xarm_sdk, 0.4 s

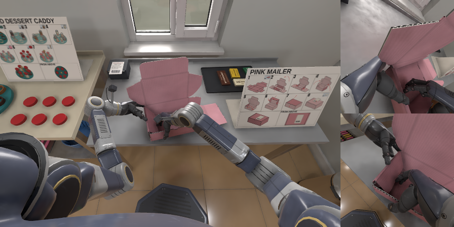R 400 108 814, -31 21 -93, 84 51 -17, 68, tips 15 5 124, 23 88 126, 6 88 125, -9 40 66, -21 39 60. L 469 193 837, -11 -92 -37, -88 -9 46, 96, tips 15 12 123, 24 -104 125, 6 -107 125, -10 -40 66, -22 -39 60. Base. Head 10 57. Camera 104 14 1429, 54 10 -84, 18 -98 0
right.set_servo_cartesian([400.0, 107.8, 813.5, -169.8, -19.6, 117.8])
right.set_gripper_position(598)
right.move_thumb(14.7, 5.5, 124.3)
right.move_index(23.4, 87.6, 126.0)
right.move_middle(6.0, 88.4, 125.1)
right.move_ring(-9.5, 40.5, 65.8)
right.move_little(-20.9, 39.0, 59.9)
left.set_servo_cartesian([469.5, 193.4, 837.5, 128.5, -53.6, -39.1])
left.set_gripper_position(850)
left.move_thumb(14.7, 12.1, 122.9)
left.move_index(23.9, -104.3, 124.8)
left.move_middle(6.1, -106.5, 125.4)
left.move_ring(-9.7, -40.3, 65.9)
left.move_little(-21.5, -39.3, 59.6)
base.move(0.0, 0.0, 0.0)
head.move(10.4, 56.5)

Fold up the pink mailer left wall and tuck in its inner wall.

right.set_servo_cartesian([399.4, 107.7, 813.9, -169.8, -19.6, 117.9])
right.set_gripper_position(596)
right.move_thumb(14.8, 6.2, 124.4)
right.move_index(24.4, 87.9, 125.1)
right.move_middle(5.7, 88.7, 125.4)
right.move_ring(-9.5, 40.5, 64.9)
right.move_little(-20.6, 39.1, 60.1)
left.set_servo_cartesian([463.7, 192.1, 822.7, 152.3, -62.0, -62.9])
left.set_gripper_position(845)
left.move_thumb(15.1, 11.6, 122.5)
left.move_index(23.6, -105.4, 124.1)
left.move_middle(6.0, -105.8, 125.6)
left.move_ring(-9.8, -40.6, 65.2)
left.move_little(-21.3, -39.3, 59.3)
